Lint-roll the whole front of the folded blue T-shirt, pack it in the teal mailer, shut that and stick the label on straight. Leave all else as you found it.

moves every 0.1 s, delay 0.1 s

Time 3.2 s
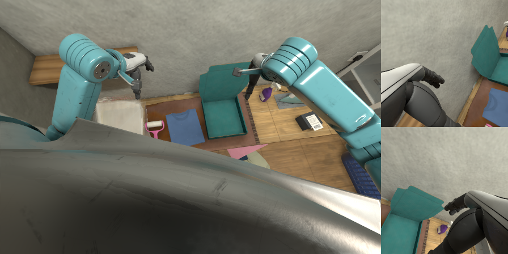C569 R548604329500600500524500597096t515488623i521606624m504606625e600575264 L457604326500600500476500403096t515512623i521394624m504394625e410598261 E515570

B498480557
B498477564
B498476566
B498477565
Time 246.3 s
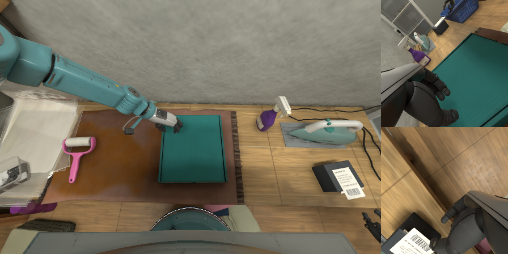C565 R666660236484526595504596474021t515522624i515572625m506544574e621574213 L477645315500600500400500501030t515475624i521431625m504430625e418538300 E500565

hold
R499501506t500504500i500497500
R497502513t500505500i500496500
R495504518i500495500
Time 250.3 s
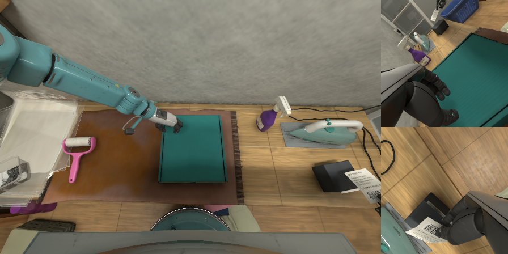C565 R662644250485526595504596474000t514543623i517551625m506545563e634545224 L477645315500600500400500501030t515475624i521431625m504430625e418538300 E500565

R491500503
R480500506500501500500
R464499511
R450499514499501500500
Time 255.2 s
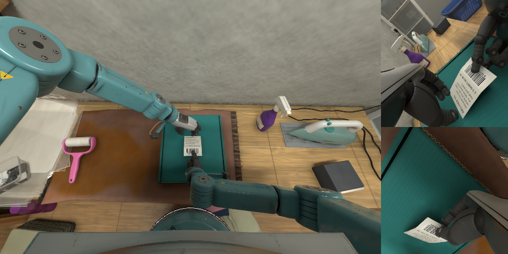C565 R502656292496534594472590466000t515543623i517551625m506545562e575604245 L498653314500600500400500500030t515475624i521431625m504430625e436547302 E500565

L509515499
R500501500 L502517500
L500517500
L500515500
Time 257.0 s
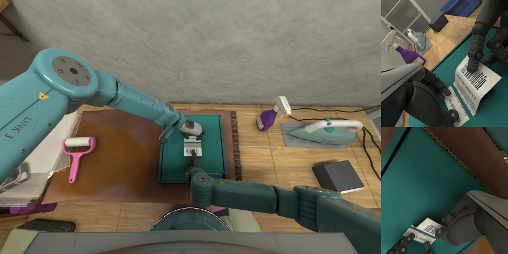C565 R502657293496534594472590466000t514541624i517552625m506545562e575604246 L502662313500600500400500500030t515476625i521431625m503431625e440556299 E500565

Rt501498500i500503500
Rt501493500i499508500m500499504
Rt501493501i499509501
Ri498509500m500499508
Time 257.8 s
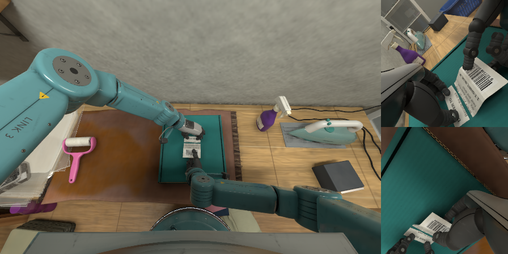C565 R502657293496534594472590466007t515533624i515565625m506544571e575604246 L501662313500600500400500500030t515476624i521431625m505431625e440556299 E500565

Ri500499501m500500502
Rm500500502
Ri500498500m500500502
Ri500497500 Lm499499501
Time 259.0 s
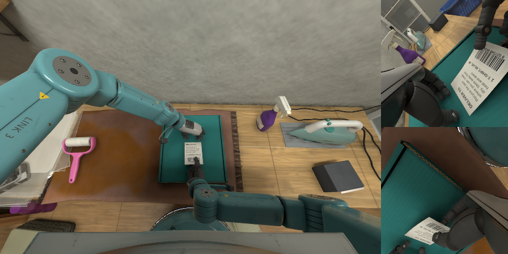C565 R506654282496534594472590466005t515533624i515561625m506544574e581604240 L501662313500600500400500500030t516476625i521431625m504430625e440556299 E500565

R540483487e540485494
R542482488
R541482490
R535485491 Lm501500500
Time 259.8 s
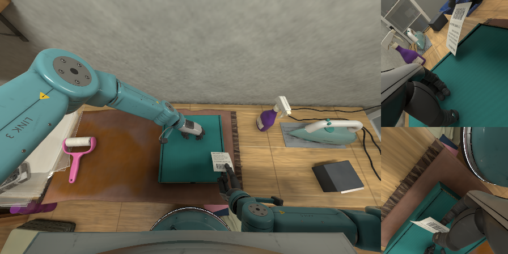C565 R531643274496534594472590466005t515532624i515561625m506544574e606592234 L501662313500600500400500500030t515476624i521431625m505430625e440556299 E500565

hold
Lm499501501
hold
hold
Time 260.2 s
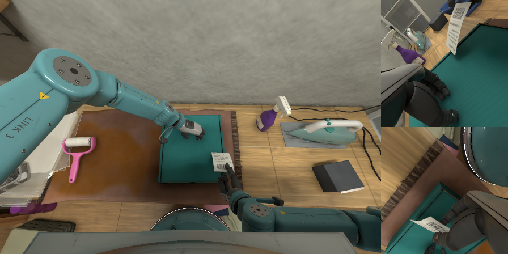C565 R531643275496534594472590466005t515533624i516561625m506544574e606592234 L502662313500600500400500500030t515476624i521431625m504431625e440556299 E500565

hold
Lm500499500
R496501503i499501500 L499498502
R490501509500499500500 L499491504t500499499
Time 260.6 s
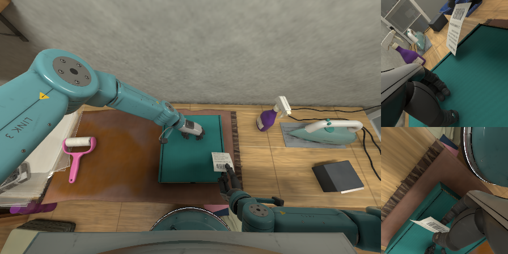C565 R531644275496534594472590466005t515533624i515561625m506544574e606592235 L501662314500600500400500500030t515476624i521431625m504431625e440556300 E500565

R482500517500498500500 L500482506
R474499523500498500500 L500475507t501500500
R467500527500498500500 L500477508t500500501
R463501530i500500501 L499483507
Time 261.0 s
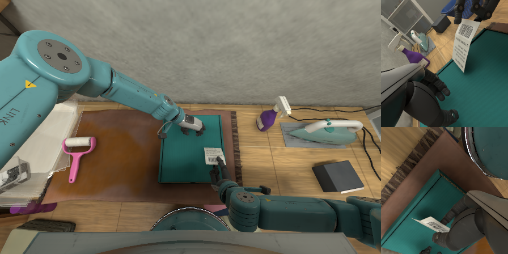C565 R522643282494534594473590466005t515533624i515562625m506544574e600596239 L501654316500600500400500500030t515475624i521431625m504431626e439550301 E500565

R462501531 L500488505
R462501530i500499500 L500491504
R469503525 L500494503
R479507517 L500497501
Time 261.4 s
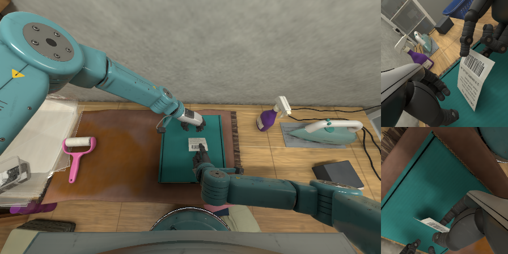C565 R506644296493534594473590466005t515533624i515561626m506544574e584601248 L501649318500600500400500500030t515475625i521431625m504431626e439544302 E500565

R489510507 L500501499
R496512499 L500505497
R499512494 L500508495
R500511491 L500509494
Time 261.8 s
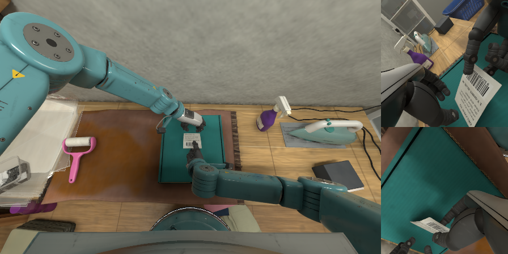C565 R502649298493534594473590466005t515533624i515561626m506544574e577602250 L501650318500600500400500500030t515475625i521431625m504431626e439544302 E500565

R500512490 L500509494
R500513491e501501497 L500509494
R500513494 L500509494
R500512496 L500508495
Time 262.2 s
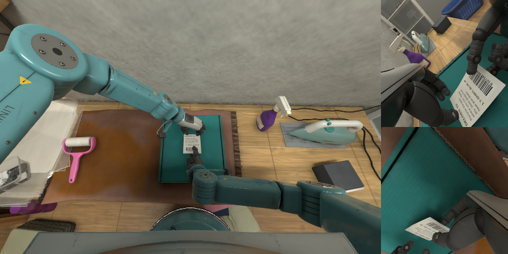C565 R502654294493534594473590466005t515533624i515561626m506544574e577603248 L501654315500600500400500500030t515475625i521431625m504431626e439548301 E500565

R500510496 L500506496
hold
hold
hold
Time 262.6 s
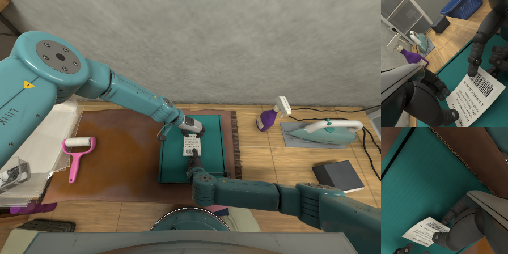C565 R502657293493534594473590466005t515533624i515561626m506544574e577604247 L501656314500600500400500500030t515475625i521431625m504431626e438550301 E500565

L500506498
L501511496
Ri500501500 L501513496
L500511497
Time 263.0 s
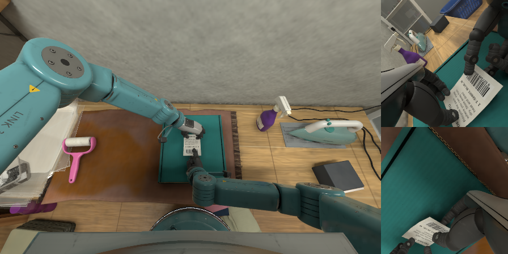C565 R502657293493534594473590465005t515533624i515561626m506544574e577604247 L501660312500600500400500500030t515475625i521431625m504431626e439553300 E500565

L499510498
L500509500
L500506500
Ri499500499
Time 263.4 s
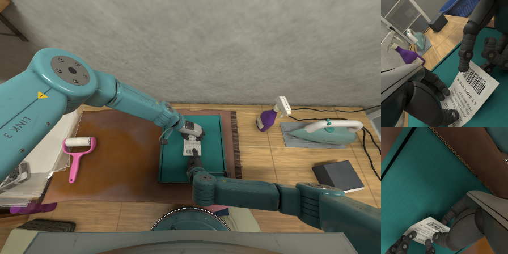C565 R502657293493534594473590466006t515533624i515562626m506544574e577604247 L502662312500600500400500500030t515476625i521431625m504431625e439556299 E500565

hold
hold
Lt499500499
hold
R500500499i500499500
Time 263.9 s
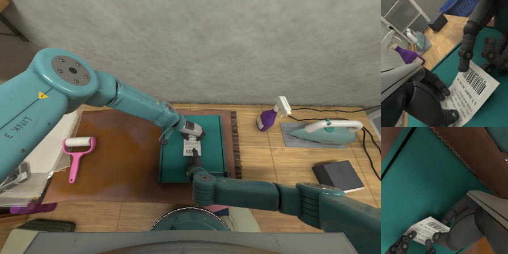C565 R502657293493534594473590466006t515533624i515562625m506544574e577604247 L502662312500600500400500500030t515476624i521431625m504431625e439556300 E500565

R500500497
R500500494 Lt500497500m500501500
R500500493 Lt500491499i500504500m500502500
R501500492 Lt501486497i500507499m500504499
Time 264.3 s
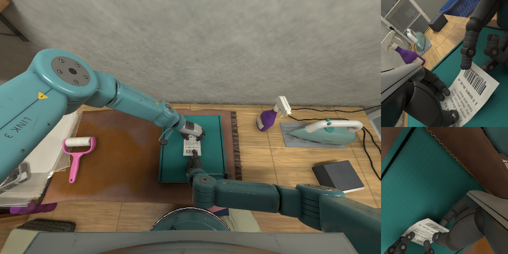C565 R502657292493534594473590465005t515533624i515561625m506544574e577604247 L502662312500600500400500500030t515476624i521431625m504431625e439556299 E500565

R501500492 Lt501486497i500507498m500504499
R500500493 Lt500495499i500505499m500502500
Lt499511502i501495501m500496501
Li501492502m500494502
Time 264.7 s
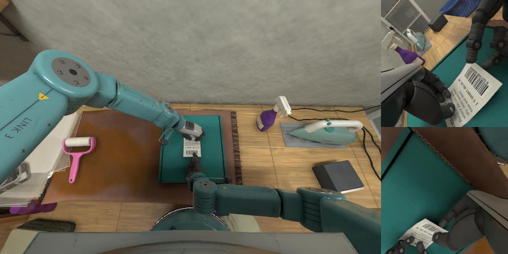C565 R502657288493534594473590466005t515533624i515561625m506544574e577604244 L502663312500600500400500500015t516466622i521437624m504435624e439557299 E500565

Lt499511502i501491502m500494502
Lt499508502i500492502m500495502
Lt500507502
Li500494501m500496501
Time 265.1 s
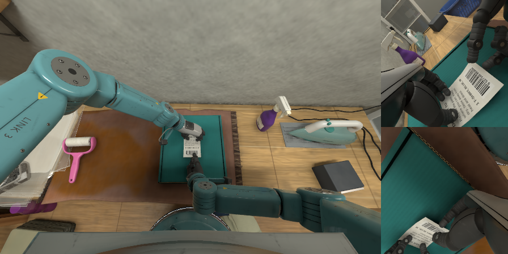C565 R502657288493534594473590466005t515533624i515561625m506544574e577604245 L502662312500600500400500500029t515475624i521431625m504431625e439556299 E500565

Lt500505501i500495501
Lm500497501
Li500498501m500498501
hold
R501500495 Li500499500m500499500
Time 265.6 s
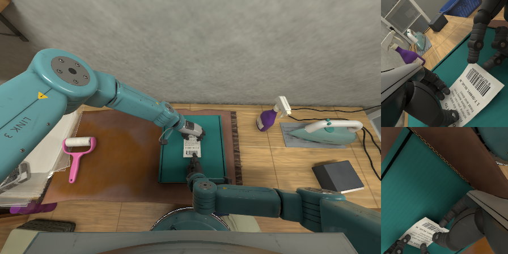C565 R502657288493534594473590466005t515533624i515561625m506544574e577604245 L502662312500600500400500500034t515477625i521428626m504429626e439556299 E500565

R501499487 Li500499500
R507496482 L499501499t500502500m500500501
R516492481 L499496498i499500500m500501500
R526488482 L499489496t500501500i500501500
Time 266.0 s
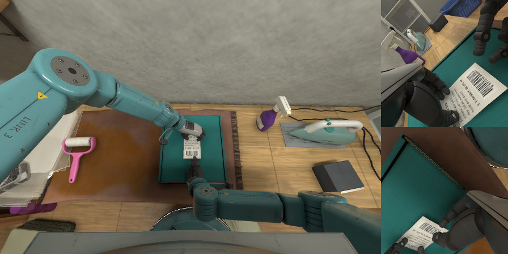C565 R504656283493534594473590465005t515533624i515561625m506544574e581604241 L502662312500600500400500500035t515478625i521428626m504429626e439555300 E500565

R534484485 L500484493t500498499i500502499m500502499
R540483488 L500486483t500497499i500502499
R544482491 L500493468t500497500
R540483494 L500498463i500501500
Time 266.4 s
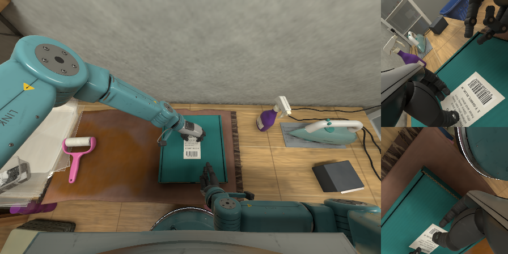C565 R519649276493534594473590465005t515533624i515561625m506544574e598597236 L501656306500600500400500500032t515477624i521430625m504430625e435551301 E500565

R532486496 L500503468
R521491498 L501507479
R510496499 L500513489
L500514496
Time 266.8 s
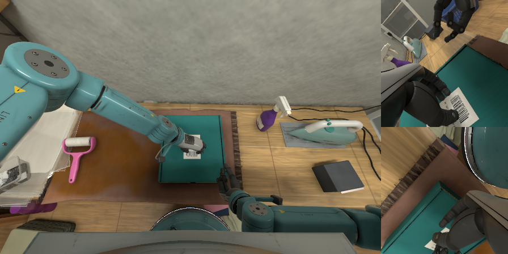C565 R531643275493534594473590465005t515533624i515561625m506544574e607591235 L501658295500600500400500500030t515476625i521431625m504431625e432554300 E500565

L500513499
L500509500
hold
hold
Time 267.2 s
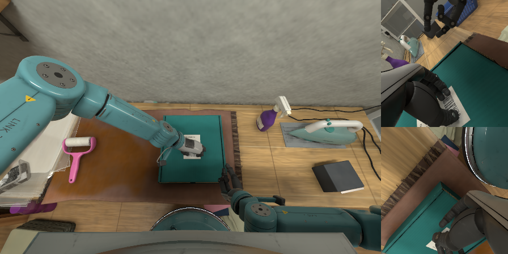C565 R532643274493534594473590465005t515533624i515561625m506544574e607591235 L501662294500600500400500500030t515476625i521431625m504431625e432559298 E500565

hold
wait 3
L500503505500500501500t500501499
L500503510500500502500
L499502515
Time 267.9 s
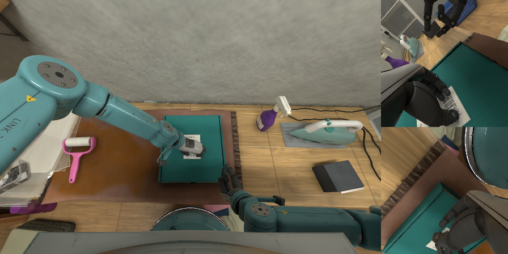C565 R532643274493534594473590465005t515533624i515561625m506544574e607591235 L502662295499600500400499500030t515476624i521432625m504431625e434558299 E500565

L499502517
L499502518t500500501i500499501m500499501
L499502519i500498501
L498502519
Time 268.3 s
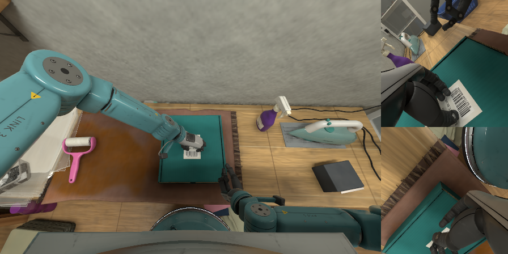C565 R532643275493534594473590465005t515533624i515561625m506544574e607591235 L502662302498600500400498500030t515476624i521432625m504431625e437556299 E500565

L498502518t500499500
L498502517
L499502515m500499501
L499502510
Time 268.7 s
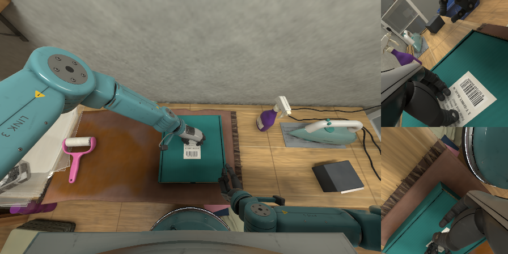C565 R532643275493534594473590465005t515533624i515561625m506544574e607591235 L502662308498600500400498500030t515476625i521431626m504431625e439555300 E500565

hold
Lm500498500
hold
L499501502i499499500m499498500
L497494501
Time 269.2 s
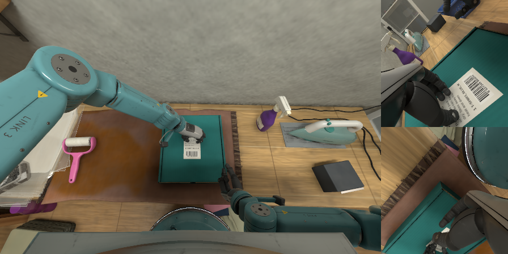C565 R532643275493534594473590465005t515533624i515561625m506544574e607591235 L502662310498600500400498500031t515476624i521431626m504430625e440555300 E500565

L495484500500499500500
L491475498500500498500m500501500
L484472494i501501500
L472474487500500499500
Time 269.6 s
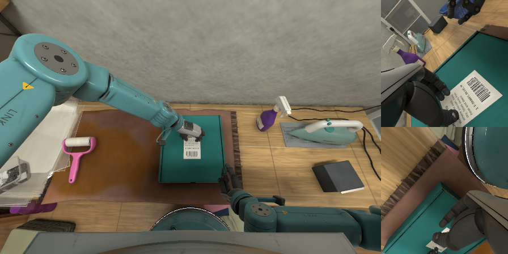C565 R532643274493534594473590466005t515533624i515561625m506544574e607591235 L499654309500600500400500500031t515476624i520430626m504430625e432547301 E500565

L462477481
L457479479
L458481480
L467485484
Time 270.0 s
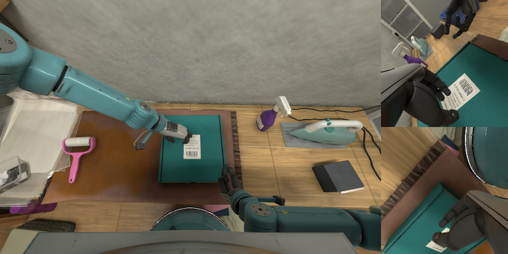C565 R532643274493534594473590466005t515533624i515561625m506544574e607591235 L482644301500600501400500500030t515476624i521431626m504430625e413538298 E500565

L477490489
L488495494
hold
hold
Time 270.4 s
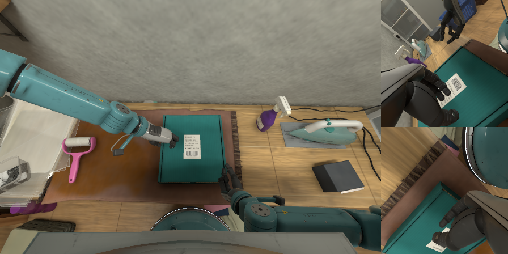C565 R532643274493534594473590465005t515533624i515561625m506544574e607591235 L474640297500600500400500500030t515476624i521431626m504430625e407535296 E500565

L500500500
hold
hold
hold
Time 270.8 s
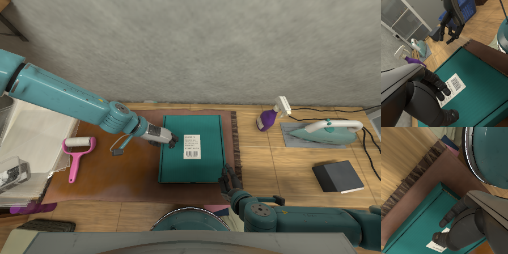C565 R532643274493534594473590465005t515533624i515561625m506544574e607591235 L474640297500600500400500500030t515476624i521431626m504430625e407535296 E500565

hold
hold
hold
hold
